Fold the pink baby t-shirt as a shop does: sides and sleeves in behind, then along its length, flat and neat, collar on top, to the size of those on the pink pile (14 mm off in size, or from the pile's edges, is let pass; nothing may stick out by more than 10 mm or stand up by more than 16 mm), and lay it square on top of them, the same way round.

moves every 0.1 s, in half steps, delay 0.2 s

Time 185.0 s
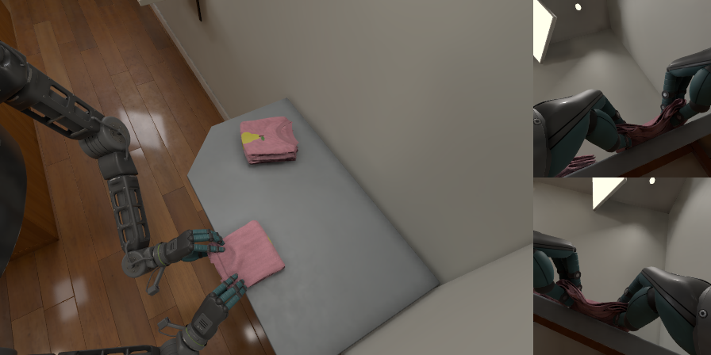C558 R484696297560529574528405515002t515534625i522551626m501550627r487547622e371668246 L472697318595529512473595485001t515466626i521450626m502451626r487453622e392665385

R505476503 L505476503499500502500e510492516
R505470503499500502500 L505470503499500504500
R507464504497500503500 L509464504497500505500
R510460506497500505500 L510460506
R512460507497500505500 L512458507497500503500
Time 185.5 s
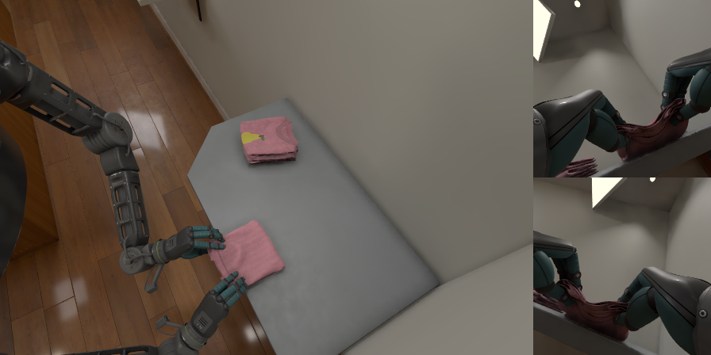C558 R485691297560531574529406516002t515534625i522551626m501550627r487547622e370668244 L473692318594531511471594484001t515466626i521450626m502451626r487453622e394664389

R517458508499500504500 L517458508
R521458509499500504500e513498478 L520458511499500504500
R524458512499500502500e519500476 L524458512499500504500
R526460514499500502500 L526460514497500503500
R529462515499500502500 L527464516497500503500
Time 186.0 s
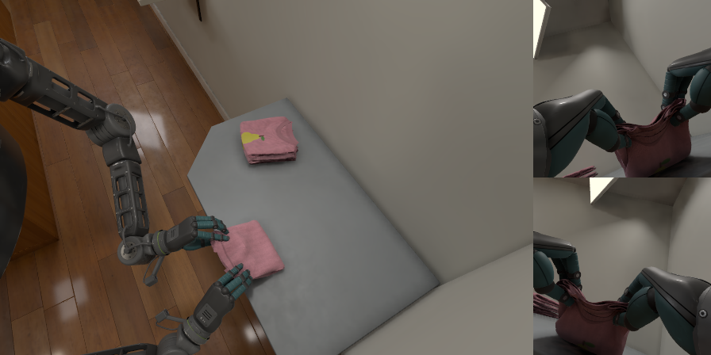C558 R488680299558535574533407518002t515534625i522551626m501550627r487547622e370667239 L476681320593535511467593482001t515466626i521450626m502451626r487453622e395662394

R527464516497500503500 L527464516
R527464516497500505500 L529462515499500502500e517484518
R529464515 L529464517499500504500
R529464515499500502500 L529466515497500505500
R527470516497500503500 L527470516
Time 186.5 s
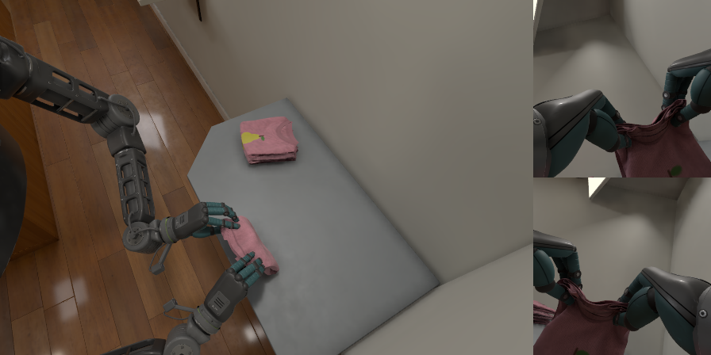C558 R495671303557538573536409520002t515534625i522551626m501550627r487547622e377668233 L483671324592538510465591480001t515466626i521450626m502451626r487453622e399659399

R524474512 L524472512499500502500
R523478510499502502500 L522478513499500502500
R519482509 L520482511499500502500
R515486509499500502500 L515486509
R510490506 L510488506
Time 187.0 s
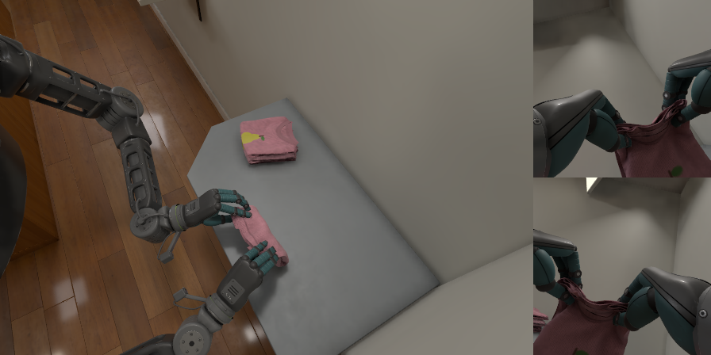C558 R502663306556541572538410522002t515534625i522551626m501550627r487547622e387668228 L490664328591541509462590479001t515466626i521450626m502451626r487453622e401656402

R507492504e518494483 L507492504498500501500
R505494505501500502500e513496488 L505494503
Re507498494
L502500501
hold
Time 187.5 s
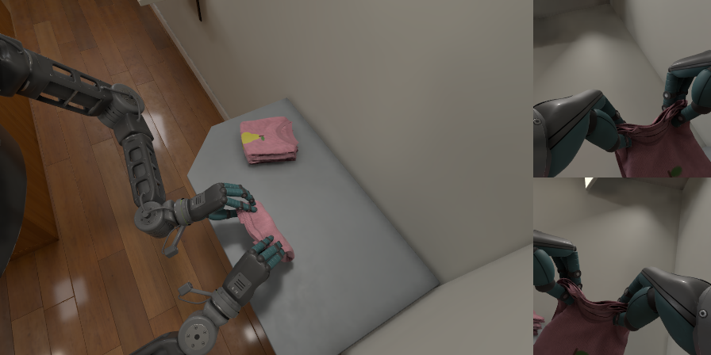C558 R505660308555542572540411522002t515534625i522551626m501550627r487547622e392667224 L493661330590542509461589478000t515466626i521450626m502451626r487453622e402655403

L500500500
hold
hold
hold
hold
